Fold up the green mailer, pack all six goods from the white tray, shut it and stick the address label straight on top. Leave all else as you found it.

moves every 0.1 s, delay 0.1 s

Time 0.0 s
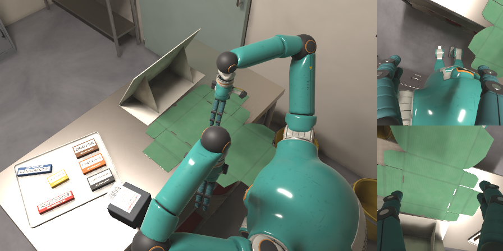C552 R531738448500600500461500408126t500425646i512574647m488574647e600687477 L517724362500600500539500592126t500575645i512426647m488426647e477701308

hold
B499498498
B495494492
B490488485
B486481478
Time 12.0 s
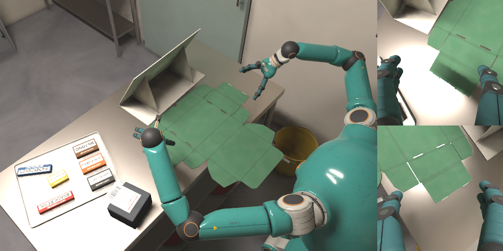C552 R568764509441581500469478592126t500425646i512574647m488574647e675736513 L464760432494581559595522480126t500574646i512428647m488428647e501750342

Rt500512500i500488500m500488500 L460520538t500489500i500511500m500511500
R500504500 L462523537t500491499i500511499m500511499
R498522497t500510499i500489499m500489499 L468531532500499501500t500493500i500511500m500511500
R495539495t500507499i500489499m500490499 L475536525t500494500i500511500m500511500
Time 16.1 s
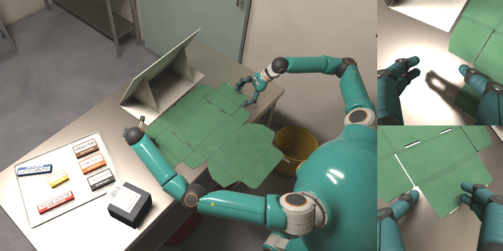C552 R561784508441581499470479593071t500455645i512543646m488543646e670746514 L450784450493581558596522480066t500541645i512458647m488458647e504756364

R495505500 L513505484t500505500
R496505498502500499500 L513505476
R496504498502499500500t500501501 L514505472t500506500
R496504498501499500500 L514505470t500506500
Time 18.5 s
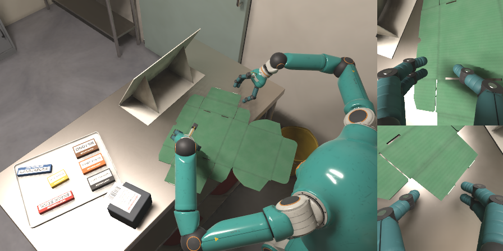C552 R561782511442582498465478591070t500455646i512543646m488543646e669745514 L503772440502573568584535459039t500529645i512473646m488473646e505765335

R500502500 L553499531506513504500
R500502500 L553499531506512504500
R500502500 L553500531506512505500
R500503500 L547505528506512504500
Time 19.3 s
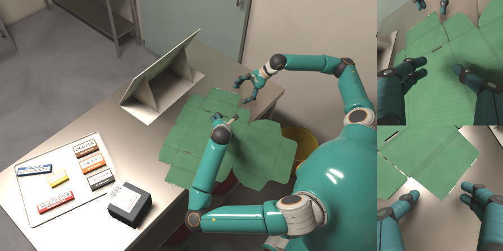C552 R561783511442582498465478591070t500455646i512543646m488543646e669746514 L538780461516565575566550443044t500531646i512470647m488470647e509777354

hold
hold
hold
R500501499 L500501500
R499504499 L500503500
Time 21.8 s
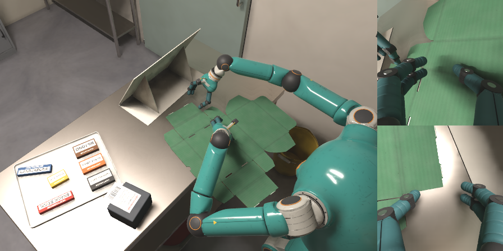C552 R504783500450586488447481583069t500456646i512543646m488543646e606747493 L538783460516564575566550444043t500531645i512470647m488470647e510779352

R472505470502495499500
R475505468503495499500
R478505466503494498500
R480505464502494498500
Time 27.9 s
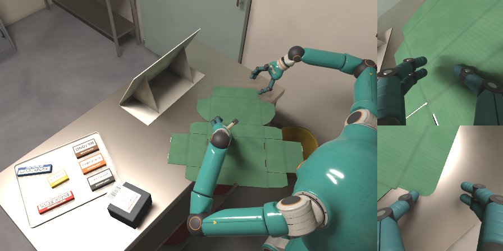C552 R579783530439580502472476593072t500453645i512543646m488543646e686747511 L538783460516564575566550444043t500530645i512470647m488470647e510779352

R463506520502508504500
R462506518502509504500t500501500 L500503501
R461505515502509503500t500502500
R461505512502508504500 Lt500505502
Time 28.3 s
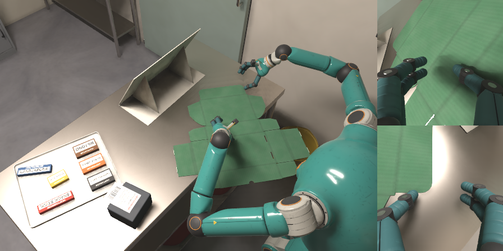C552 R563783537436576509483474595072t500454645i512543646m488543646e671754513 L538783460516564575566550444043t500530645i512470647m488470647e510779352

R460505509502508504500t500502500
R460505506502509504500t500501501 Lt500506502
R458505503502509504500t500501501 Lt500506501
R458504500503508504500
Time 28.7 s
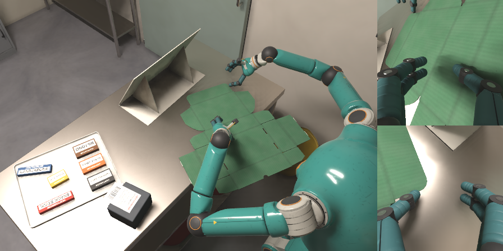C552 R546783540433572518496473596068t500458646i512543646m488543646e656758513 L538783460516564575566550444043t500530646i512470647m488470647e510779352

R458505497503508503500
R459505494502508503500t500497500 Lt500506501
R459505492502508503500t500496500
R464505491502508503500t500494500
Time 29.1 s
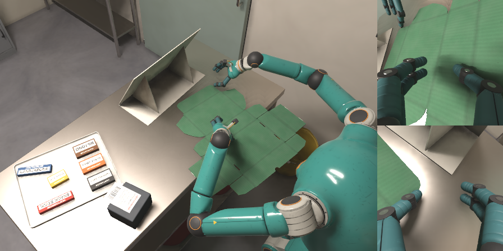C552 R529783538432568527508471595065t500460646i512543646m488543646e641760510 L538783460516564575566550444044t500531646i512470647m488470647e510779352

R477504493
Rt500493500
Rt500492500
Rt500492500
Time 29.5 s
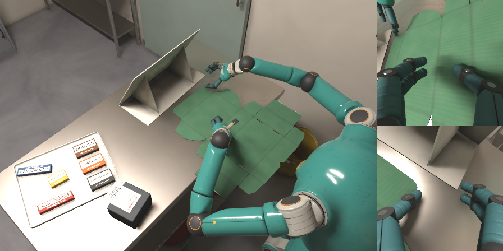C552 R524783537432567530512470594067t500459645i512543646m488543646e635761508 L538783460516564575566550444044t500531646i512470647m488470647e510779352

Rt500491500 Lt500506500
Re499507498
Rt500491500e497512496
Rt500494500i500499500m500499500e496514494
R504491498t500507500i500490500m500490500e499509496 Lt500507501
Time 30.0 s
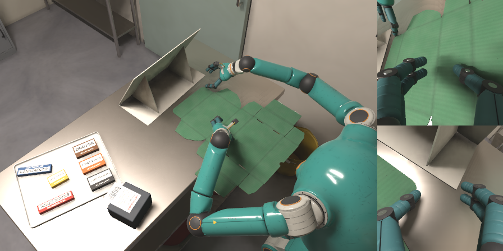C552 R524783537432567530513470594068t500458645i512543646m488543646e634765507 L538783461516564575566550444044t500531645i512470647m488470647e510779352

R512470498501498500500t500511500i500488500m500488500
R526463493502494501500t500512500i500488500m500488500
R542476483503490502500t500512500i500489500m500489500 Lt500506502
R552490476503487502500t500504500i500497500m500497500
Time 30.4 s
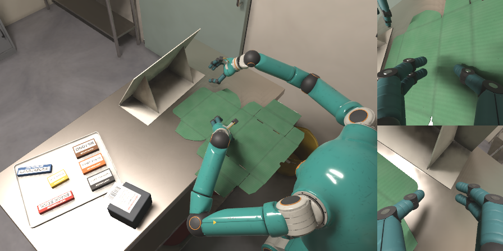C552 R532772534430565528507468594047t500467645i512532646m488532646e645764510 L538783461516564575566550444045t500532645i512470647m488470647e510779352

R554494473503486502500t500514497i500489498m500489498 Lt500505502
R553495472503486502500t500502500i500499500m500499500
R554496472503485501500t500511497i500491498m500491498
R554496473503485501500t500498501i500501501m500501501 L500503500
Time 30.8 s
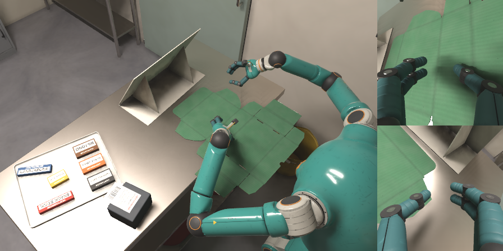C552 R555769522423562517490462592031t500476644i512524646m488524646e672764511 L538783460516564575566550444044t500531646i512470647m488470647e510779352

R554496473503486502500t500497501
R553495473503486502500
R550495473503486502500
R549497473502486502500
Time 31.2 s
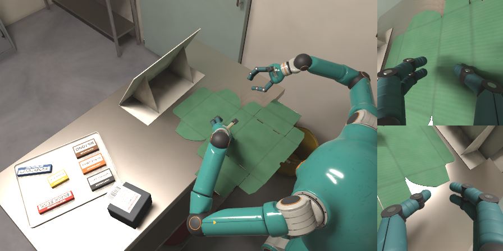C552 R579767510419559504472456586033t500474645i512524646m488524646e699759505 L538783460516564575566550444044t500531646i512470647m488470647e510779352

R551499473502486501500e540524472
R551501474504484504500e538538465
R546504476508481510500e531546459
R542508478510478514500 Lt500505500
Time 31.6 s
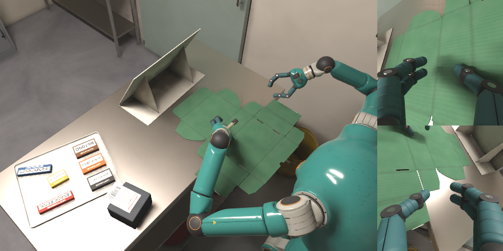C552 R600766498417554489457449575034t500474645i512525646m488525646e715773490 L538783460516564575566550444044t500532646i512470647m488470647e510779352

R540511478511477515500
R539511477511477516500
R538511477511477516500
R536513478511477516500
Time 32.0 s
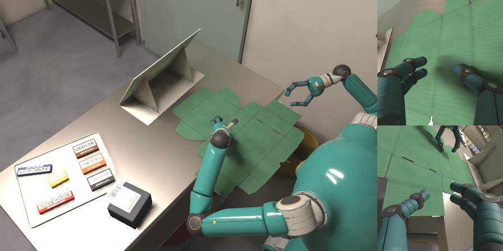C552 R617770488413538469451428548034t500474645i512525646m488525646e719793470 L538783461516564575566550444044t500531645i512470647m488470647e510779352

R532516479511477517500 L500503500
R526519480511479519500
R518522482511483522500 Lt500504501
R511524484510486525500
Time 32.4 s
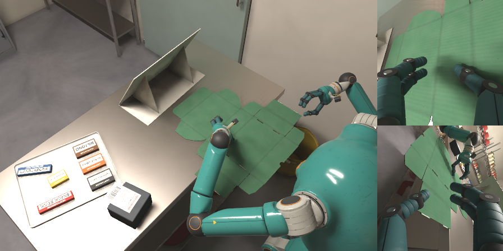C552 R630777478418522447463409520034t500474645i512525646m488525646e715805456 L538783461516564575566550444044t500531645i512470647m488470647e510779352

R506525485510487525500e478525474
R499525482509488522500e485516478
R488524476507492516500e487512479
R481519473504495510500e495507481
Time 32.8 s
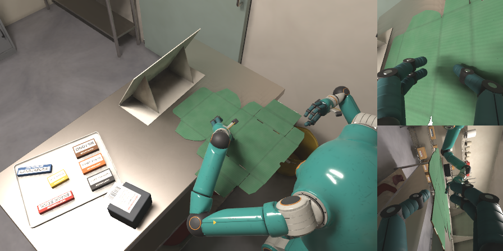C552 R631787470424502435495400503034t500474645i512525646m488525646e707814445 L538783460516564575566550444044t500531645i512470647m488470647e510779352

R480510476e501502488 L500504500
R480503479e499502491
R480501480e495504491
R484501484 L499503501t500505502
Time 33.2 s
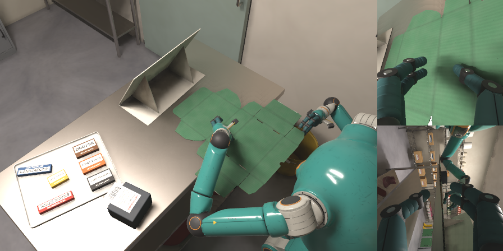C552 R622790460426499433501400500034t500474645i512525646m488525646e706815440 L538783460516564575566550444044t500531645i512470647m488470647e510779352

R492500492
hold
R500500501500500500500 Lt500505501
hold
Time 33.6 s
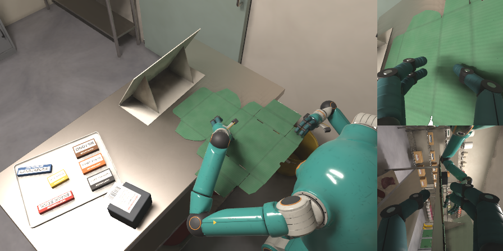C552 R619790457426499433500400500034t500474645i512525646m488525646e705816439 L538783460516564575566549444044t500531646i512470647m488470647e510779352

L500503501
hold
R500501501
hold
Lt500504500
hold
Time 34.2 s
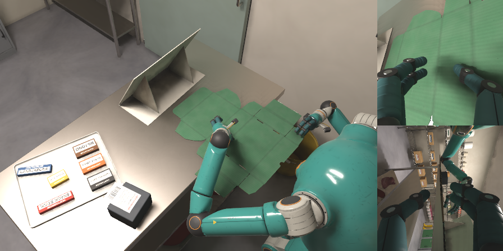C552 R619791457426499433500400500034t500474645i512525646m488525646e705816439 L538783461516564575566549444044t500532645i512470647m488470647e510779353

hold
R499498501
R499497501t500503500i500496500m500496500 L500503500
R500498500t500504500i500495500m500495500
R500499500t500504500
Rt500504500i500495500m500495500
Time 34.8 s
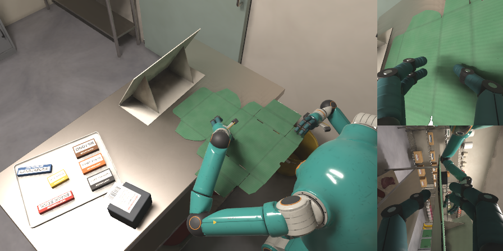C552 R619790457426500433500400500028t500477645i512521646m488521646e705816440 L538783461516564575566550444044t500531645i512470647m488470647e510779352

Rt500504500i500495500m500495500
Rt500504500m500495500
Rt500504500i500495500m500495500
Rt500504500i500495500m500495500 Lt500504501
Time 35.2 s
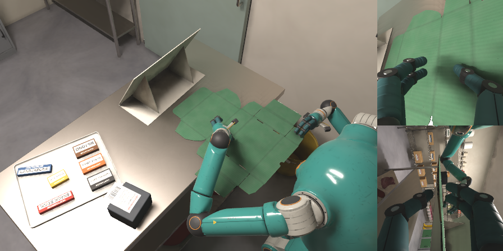C552 R619790457426499433500400500018t500481645i512516646m488516646e705816440 L538783461516564575566550444044t500531645i512470647m488470647e510779352

Rt500504500i500495500m500495500
Rt500504500i500495500m500495500
Rt500504500i500495500m500495500
Rt500504500i500495500m500495500
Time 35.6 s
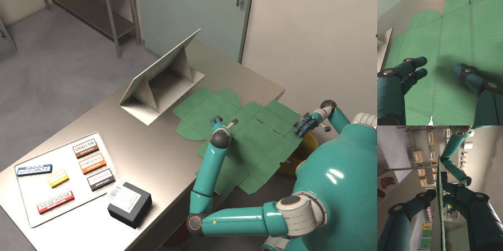C552 R619790457426499433500400500008t500486645i512511647m488511647e705816440 L538783460516564575566550444044t500531645i512470647m488470647e510779352

Rt500504500i500495500m500495500
Rt500504500i500495500m500495500
Rt500500501i500499500m500499500
Rt500510495i500493496m500492496
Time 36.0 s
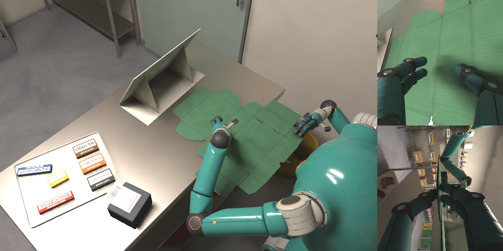C552 R619790457426499433500400500000t500489646i512506647m488507647e705816440 L538783460516564575566550444044t500531645i512470647m488470647e510779352

Rt500520489i500485492m500484492
Rt500527483i500479488m500479488
hold
Rt500526484m500479488
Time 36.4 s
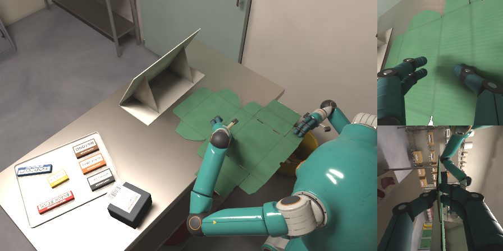C552 R619790457426499433500400500000t500491644i512505646m488505646e705816440 L538783460516564575566550444044t500531645i512470647m488470647e510779352

L500502500
R499501501 L500490500
R498502501501500501500 L500472500t500506501i500498500m500498500
R495503500501499501500 L501464503t500510500i500489500m500489500
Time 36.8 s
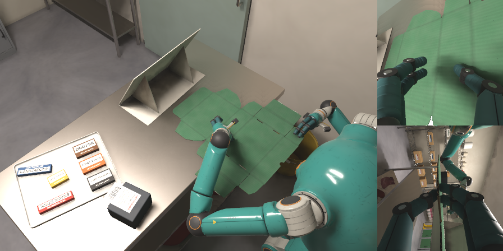C552 R619790457426499433501400500000t500491644i512505646m488505646e704816440 L538780460516564575566549443047t500534646i512470647m488470647e508776354

R493504500501499501500 L503469506499500500500t500516499i500481500m500481500
R493503500502499501500 L504480512494500498500t500517499i500479500m500479500
R494503500 L504489516488501495500
R495503500501499501500 L505495520485501493500t500506500
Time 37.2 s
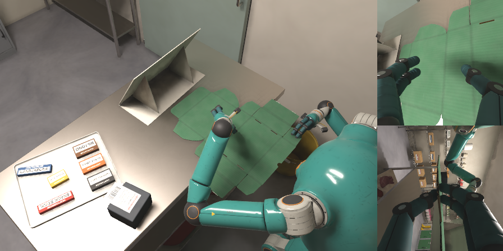C552 R616791457427499432503400498000t500491644i512505646m488505646e702817441 L539768464517569571567545441082t500550645i512452647m488452647e507767365

R496502500501500502500 L506498523485501493500
R496502500501500501500 L506500524485501494500i500499500m500499500
R496503500501499501500 L507500524485501494500
R495503500501499501500 L507500525485501494500
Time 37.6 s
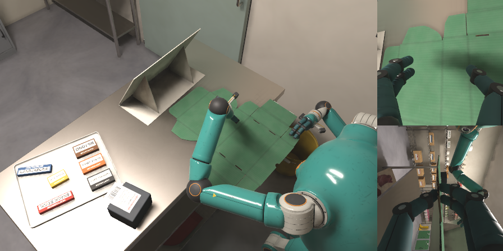C552 R614792457427499431505400496000t500491644i512505646m488505646e700818442 L542768473526581553569523431090t500554645i512447647m488447647e511759383

R495503500501500501500 L507500525485501494500
L505500516489501496500
L502500506
hold
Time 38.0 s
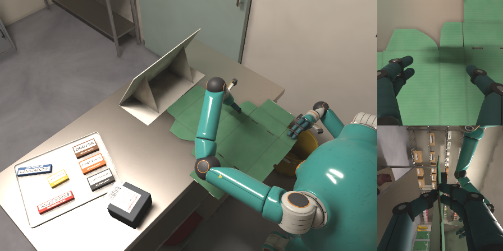C552 R613793457428499431506400495000t500491644i512505646m488505646e699818442 L545768481533587536569504428090t500554646i512447647m488447647e517752394

hold
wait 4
R500500499
hold
hold
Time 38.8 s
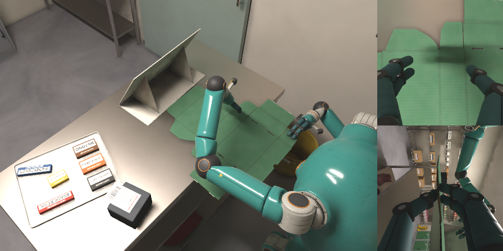C552 R613793457428499431506400495000t500491644i512505646m488505646e699818441 L544768481533587537569505428090t500554646i512447647m488447647e517752394

R496501502501499501500
R492502504
R490501505501499500500
R491499507
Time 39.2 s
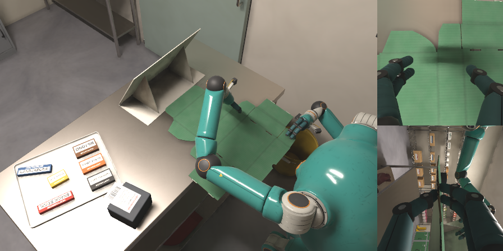C552 R610793458429499430507400494000t500491644i512505646m488505646e697819444 L544768481533587537569505428090t500554646i512447647m488447647e517752394

R491498508
R491497508499500499500
R490496509498500498500
R489495510497501497500
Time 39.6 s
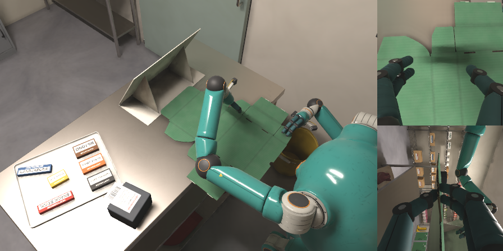C552 R606792462429499430506400495000t500491644i512505646m488505646e693819449 L544768481533587537569505428090t500554646i512447647m488447647e517752394

R489495510497501497500
R488496511498500497500
R487497512499500498500
R486498512499501499500
